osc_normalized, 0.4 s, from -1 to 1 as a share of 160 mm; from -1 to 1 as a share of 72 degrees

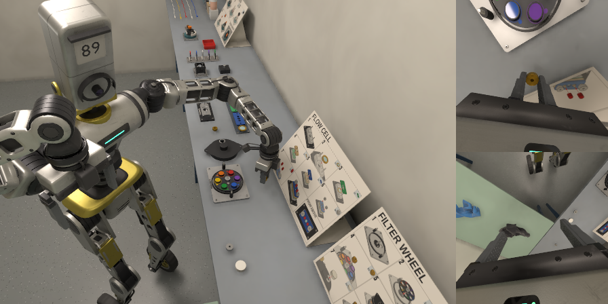R 327 -236 1313, 0 0 -100, 0 100 0, 110. L 454 367 921, 0 0 -100, -6 100 0, 24. Base. Camera 769 -427 1833, -38 62 -68, 84 55 3

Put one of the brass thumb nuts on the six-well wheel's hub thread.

[0.000, 0.000, 0.000, 0.000, 0.000, 0.000, -1.00, -0.401, -0.158, 0.093, 0.004, 0.002, 0.209, 1.00, 0.000, 0.000, 0.000]
